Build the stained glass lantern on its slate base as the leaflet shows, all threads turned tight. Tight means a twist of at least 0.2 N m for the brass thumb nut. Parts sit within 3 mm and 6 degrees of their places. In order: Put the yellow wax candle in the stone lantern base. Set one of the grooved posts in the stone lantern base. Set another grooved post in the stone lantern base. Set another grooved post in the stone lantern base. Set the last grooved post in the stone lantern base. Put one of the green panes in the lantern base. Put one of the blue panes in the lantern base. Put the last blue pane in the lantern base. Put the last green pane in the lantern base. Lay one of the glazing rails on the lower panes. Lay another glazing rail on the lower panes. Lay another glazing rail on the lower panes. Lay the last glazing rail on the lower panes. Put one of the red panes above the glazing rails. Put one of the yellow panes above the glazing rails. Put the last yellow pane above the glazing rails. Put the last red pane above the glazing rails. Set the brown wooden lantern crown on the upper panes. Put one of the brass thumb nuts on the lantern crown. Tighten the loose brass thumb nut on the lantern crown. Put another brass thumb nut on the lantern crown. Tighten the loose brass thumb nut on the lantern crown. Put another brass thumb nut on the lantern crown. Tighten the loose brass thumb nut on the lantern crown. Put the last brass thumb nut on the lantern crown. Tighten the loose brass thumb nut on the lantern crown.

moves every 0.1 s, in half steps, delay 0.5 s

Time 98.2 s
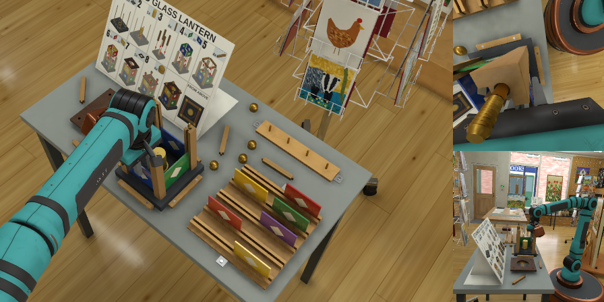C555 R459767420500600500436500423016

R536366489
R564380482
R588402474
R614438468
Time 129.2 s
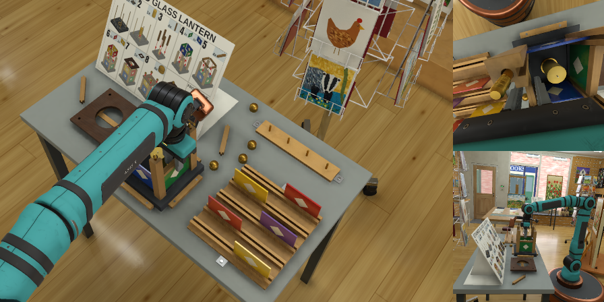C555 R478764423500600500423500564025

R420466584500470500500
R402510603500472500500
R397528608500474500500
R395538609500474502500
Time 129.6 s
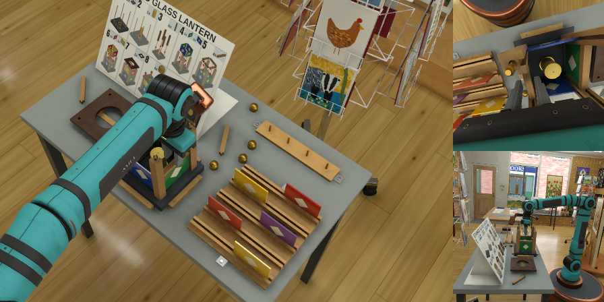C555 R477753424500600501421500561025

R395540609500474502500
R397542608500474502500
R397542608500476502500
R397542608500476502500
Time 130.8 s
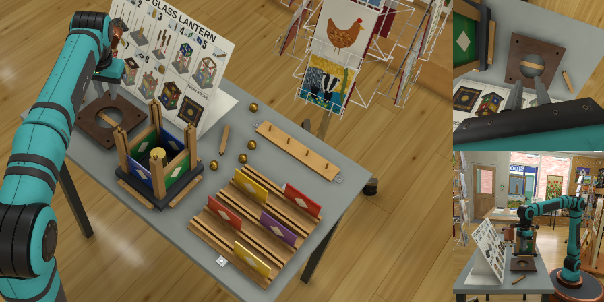C555 R426762479501600500401501516025

R475572525502484501500
R493542506502492501500
R498516499
hold
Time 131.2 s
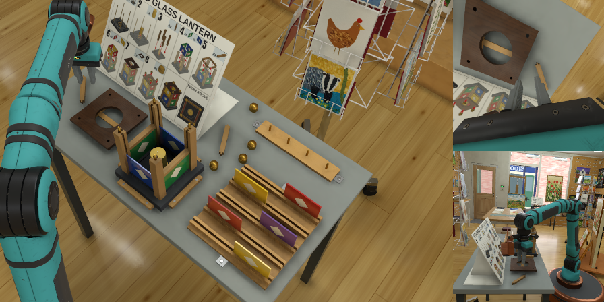C555 R409772498500600500400500500025

hold
hold
R501498498
hold
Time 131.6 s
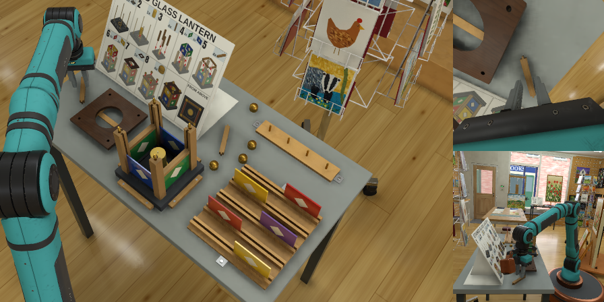C555 R404784503500600500400500490025

hold
R503496497
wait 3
R499510496
R499522496
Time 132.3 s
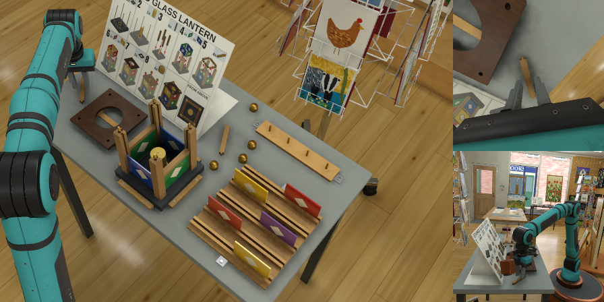C555 R404784503500600500400500490025

R499528496
R500524498
R500514498
hold
hold
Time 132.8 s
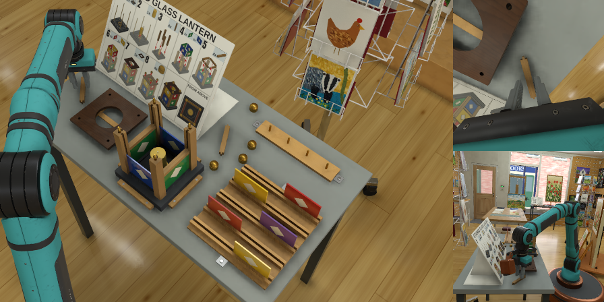C555 R405785503500600500400500490025

R501496498500500500475
hold
hold
hold
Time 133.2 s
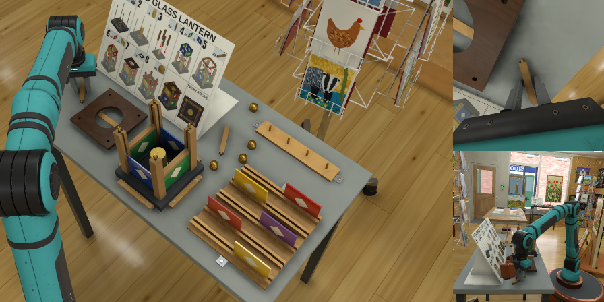C555 R405790503500600500400500490025

hold
hold
hold
hold
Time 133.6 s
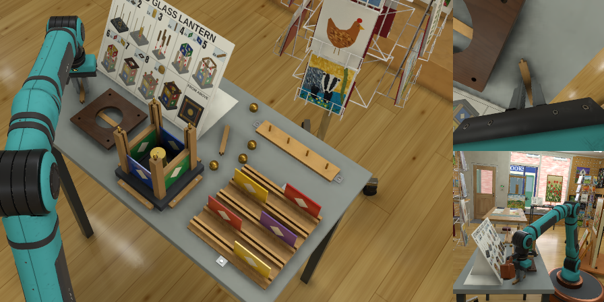C555 R405790503500600500400500490013

R499496496
hold
hold
R500496498
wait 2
R500476498500498500500
R501448498500496500500
R506410492500490500500
R513384486500484500500
R527366475502478500500
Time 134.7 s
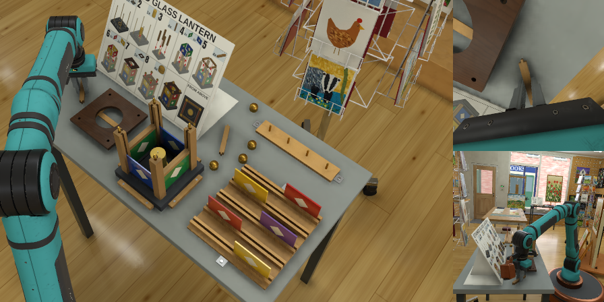C555 R404790503500600500400500490013

R542366463500474500500
R563380447500472500500
R579394435500474500500
R593414425500474500500
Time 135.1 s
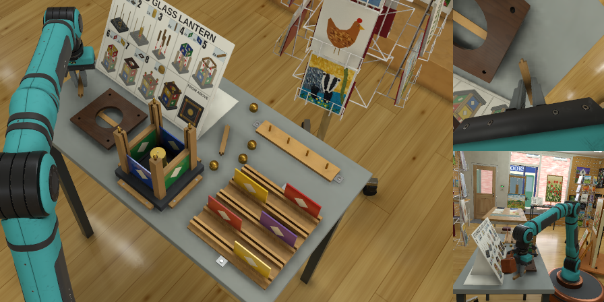C555 R405777502500600500401500485013

R599426418500476500500
R604438414498476500500
R606442412498478500500
R606444412500478498500
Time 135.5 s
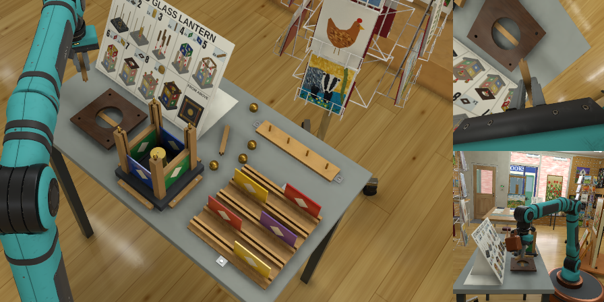C555 R415755494500600500405500468013

R606442412500478498500
R606442412500476498500
R608444411500476498500
R608446411500478498500
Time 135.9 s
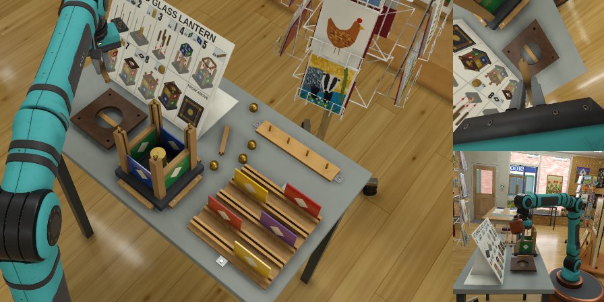C555 R434742479499600500411499454013

R608448411500478498500
R606464414498474499500
R599490418498472499500
R572528441498476499500
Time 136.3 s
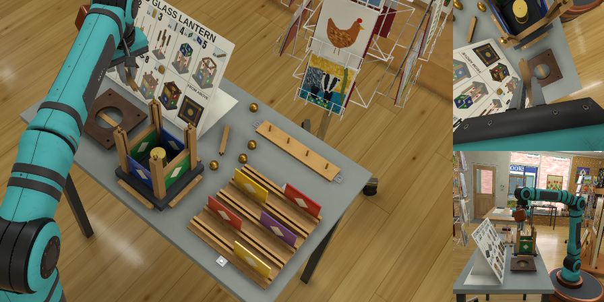C555 R453732463500600501419500441013

R541558465500482500500
R516568488
R503560497500496500500
R500534498
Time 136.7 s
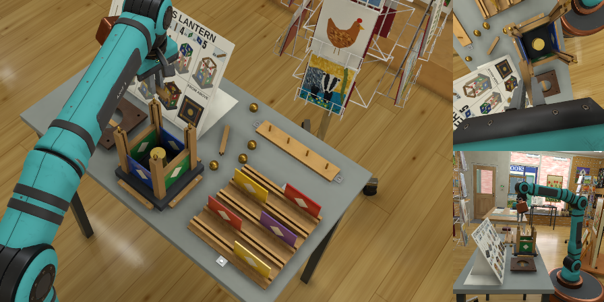C555 R472726448500600500430500429013

hold
hold
hold
R500504498500500498500
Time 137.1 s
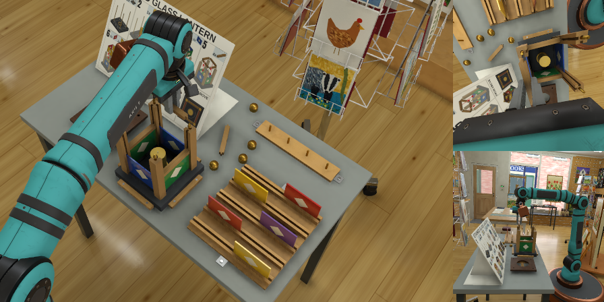C555 R478737443500600500436500423013

R500510498
R500512498
R499510496
R499508496
R500508498
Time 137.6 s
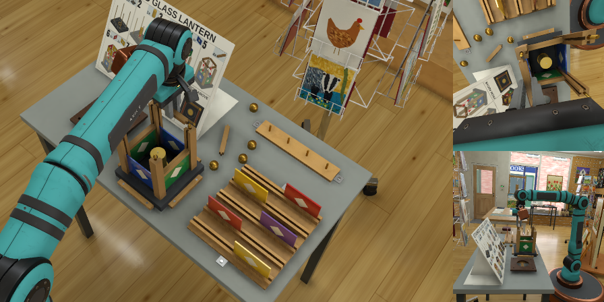C555 R478739443500600500436500423013

hold
R500500498
hold
hold
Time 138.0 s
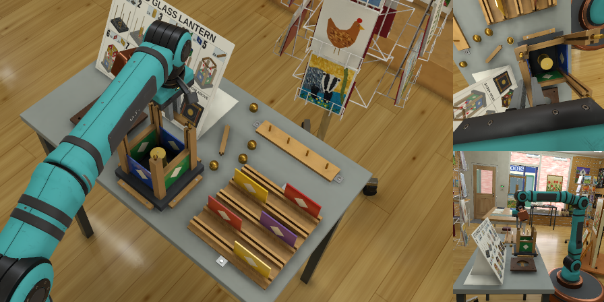C555 R477741443500600500436500423013

hold
R500516498
R500538498
R500568498
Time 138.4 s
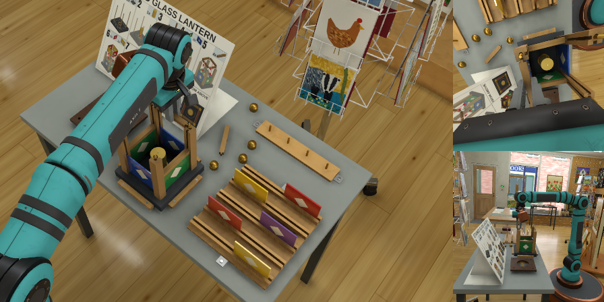C555 R477742443500600500436500423013

R500584498
R500580498
R500564498
R500542498
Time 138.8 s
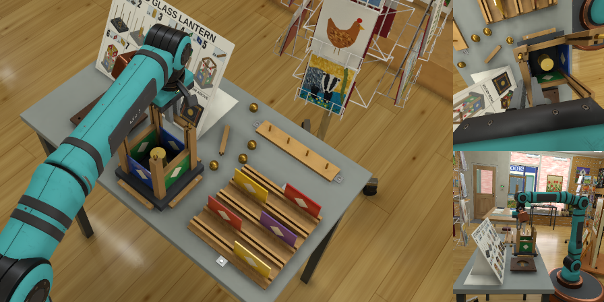C555 R477745443500600500436500423013

R500528498
R499514496
hold
hold
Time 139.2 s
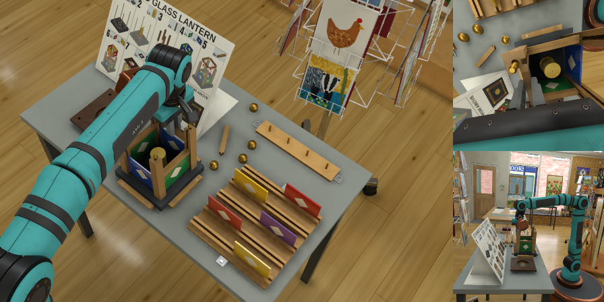C555 R477759443500600500436500423013

hold
R500498500500500500512
hold
R500498498
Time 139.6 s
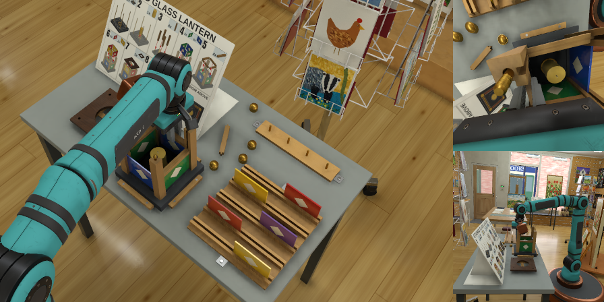C555 R477763443500600500436500423013

hold
hold
hold
R500476498500500500526
R500454498
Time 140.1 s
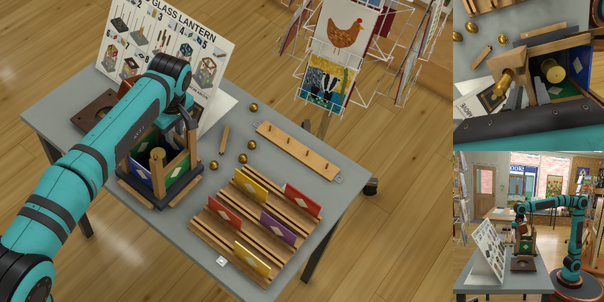C555 R477763443500600500436500423025

R500428498
R500416498
R500408498
R500406498
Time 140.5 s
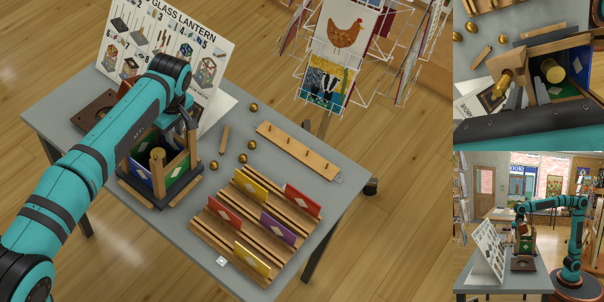C555 R477763443500600500436500423027

R500406498500502500500
R504408499500510500500
R511420503500538500500
R521438509500570500500
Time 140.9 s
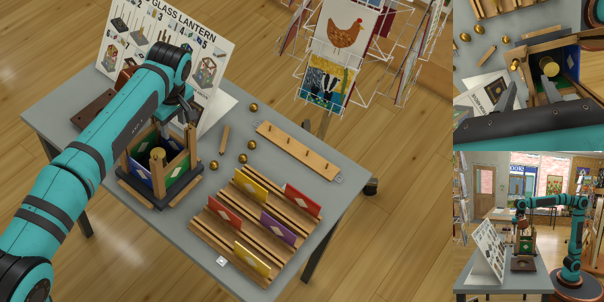C555 R477751443501600500436500423051

R530462513500596502500
R535482516502610501500
R535496516502614500500
R532504515502614500500
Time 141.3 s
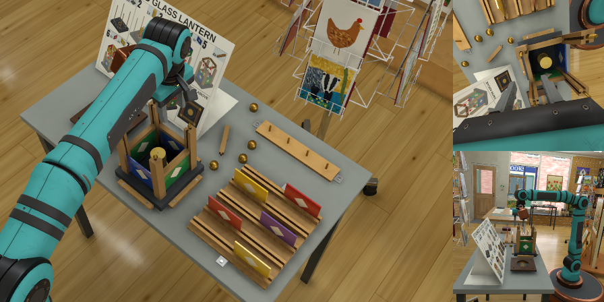C555 R478734443500600500433500426051

R533510516502614500500
R535510516503614497500
R535508516503614497500
R534506514501614498500
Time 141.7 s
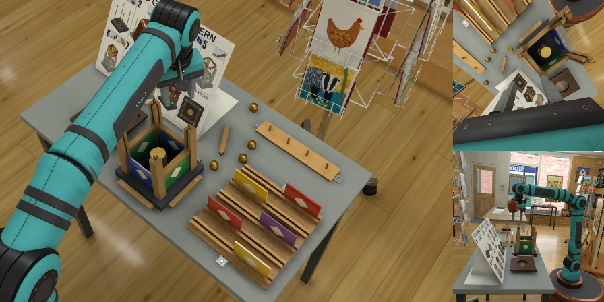C555 R483728446499600500403500477051

R534506514501614498500
R536506514501614498500
R534502512501614496500
R536502512499616496500
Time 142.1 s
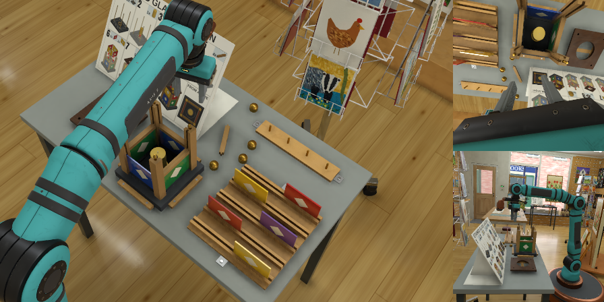C555 R490729450501600501412500548051

R534502512499616496500
R534500512500614498500
R533498510500614498500
R533500510498614499500
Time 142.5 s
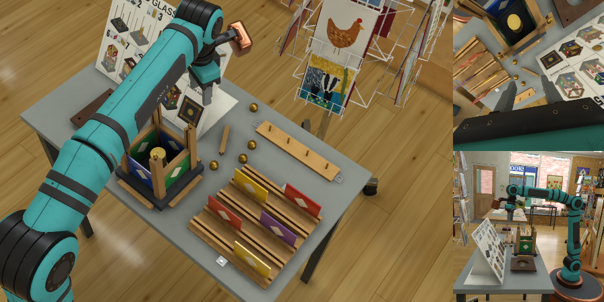C555 R496731452502600501467500594051

R534504512498614499500
R533508510498614499500
R533518510498614499500
R531530509498608499500
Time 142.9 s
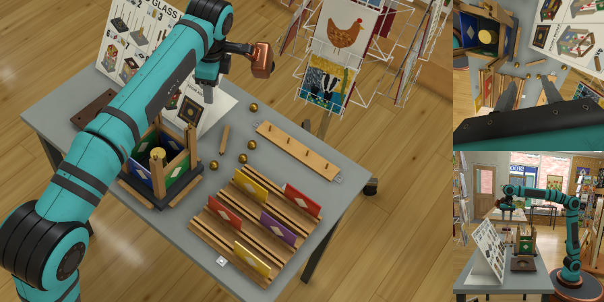C555 R502731455504600498539500592051

R524552506498586499500
R517570502498560500500
R510582498500536500500
R505588497500520500500
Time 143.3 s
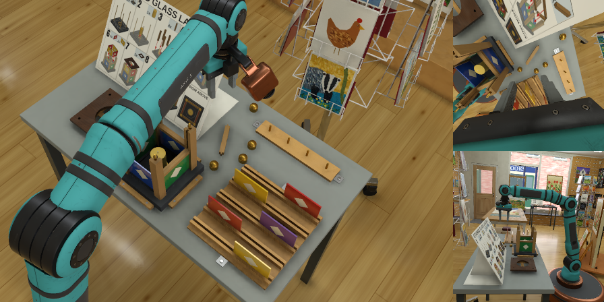C555 R509733457502600495591500542051

R503590495500510500500
R501590496500506500500
R501590498500506500500
R501590498500506500500
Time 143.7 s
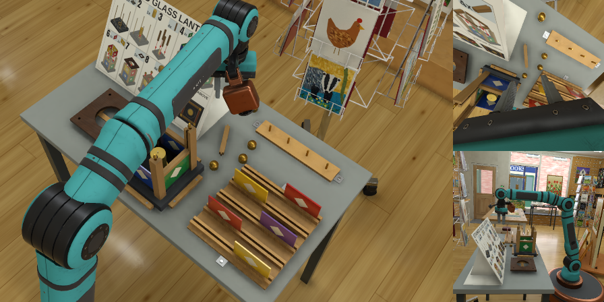C555 R513743459500600493600500492051

R501590498
R501588496
R499578496500502500500
R500564498
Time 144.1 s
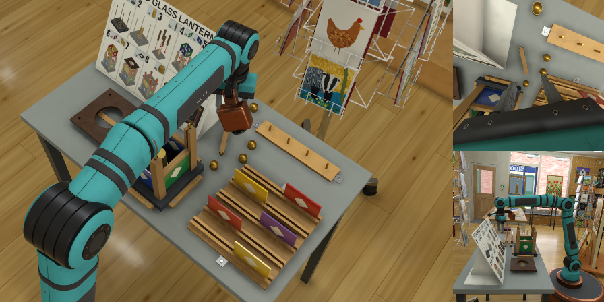C555 R514760458499600493599500484051

R500538498
hold
hold
hold
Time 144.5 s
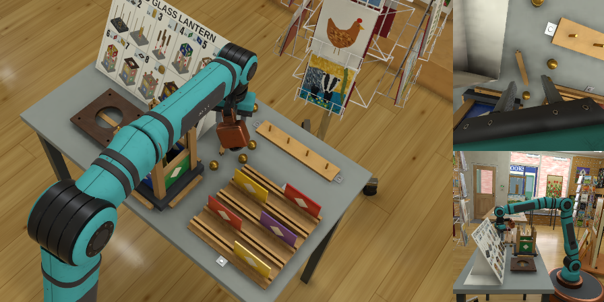C555 R514777458499600493598500482051

hold
R498510500
R498522500
R498528500
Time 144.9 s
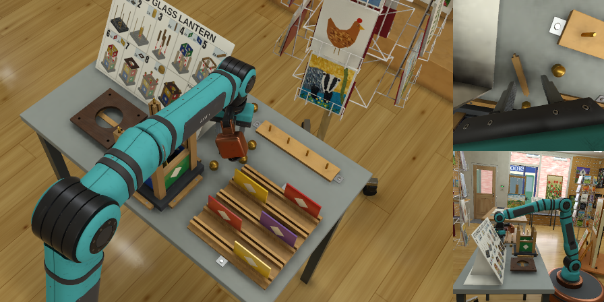C555 R514784458499600493598500481051

R498524500
R498514499
hold
R500498498
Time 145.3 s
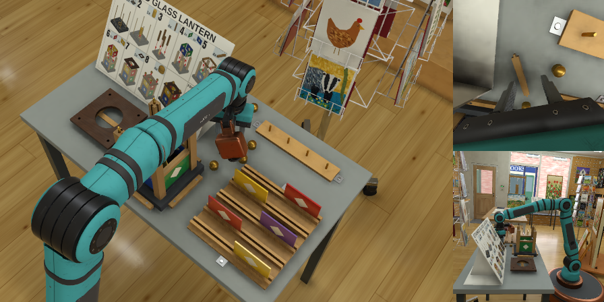C555 R514786458499600493598500481051

hold
R500498498500500500460
R500498498500500500460
R500496498502500500460
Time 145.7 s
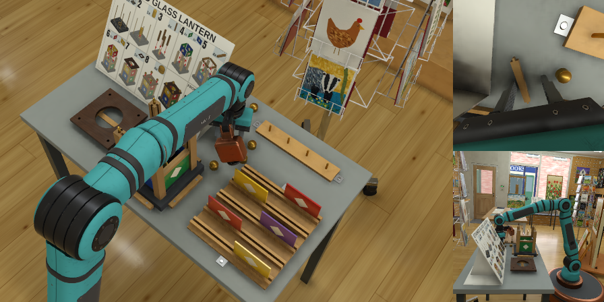C555 R514790458499600493598500481051

R500496498502500500474
hold
hold
hold
hold
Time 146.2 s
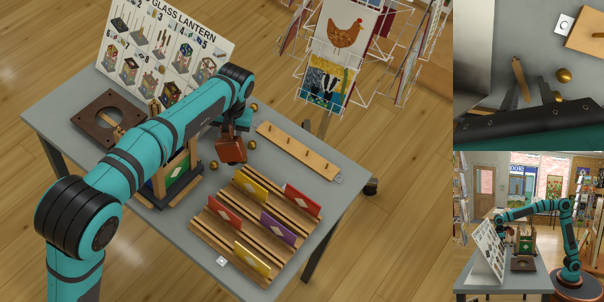C555 R514790458499600493598500481016

R500474500
R500446500
R500404498
R499376496
R499354496
R495346495500498500500
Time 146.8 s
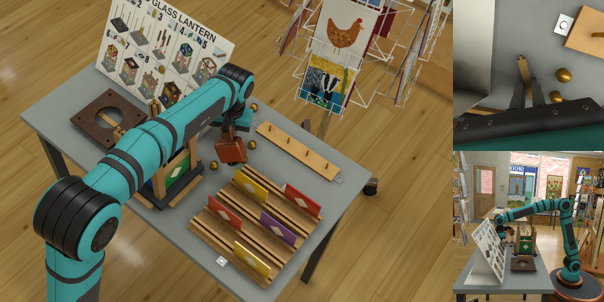C555 R514789458499600493598500481013

R484348484500492500500
R467356467500484500500
R442376442500472500500
R423398422500462500500
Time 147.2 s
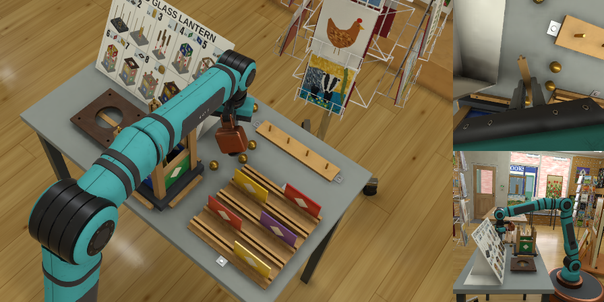C555 R514772458499600494598500481013

R407428408498452500500
R399450400498448500500
R390464400498444500500
R385464403500444500500
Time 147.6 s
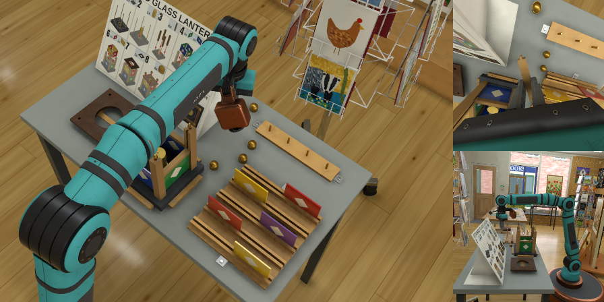C555 R510745455500600494599500488013

R380458415500444502500
R375456428500444502500
R375466447500440502500
R384486463498438500500
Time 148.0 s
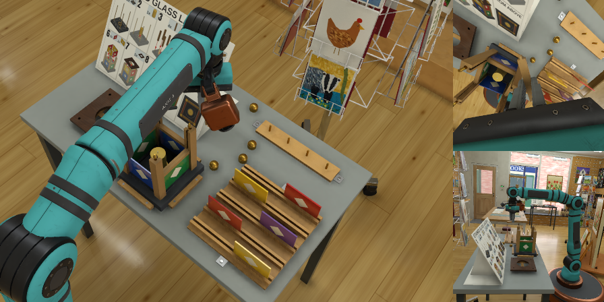C555 R493733439502600493598500518013

R421528481500448500500
R463564493500460502500
R493576498500478502500
R500562500
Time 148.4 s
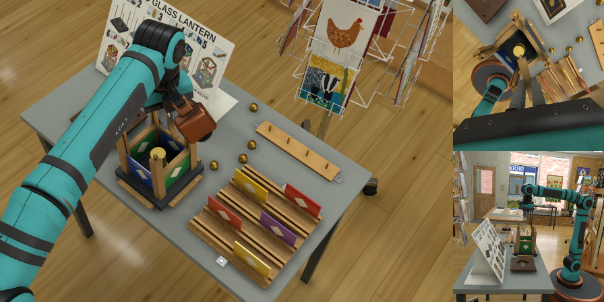C555 R471726424504600494586499552013

R500536500
hold
hold
hold
